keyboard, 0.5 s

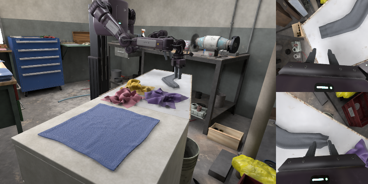R 283 286 1129, 7 100 -3, 26 -4 -96, 39. L 278 220 1510, 31 94 -15, -84 19 -50, 40. Base. Camera 1160, 1 34 94, 100 -4 0

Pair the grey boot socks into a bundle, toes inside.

R> a13 f26 i1 e3 j2 x5
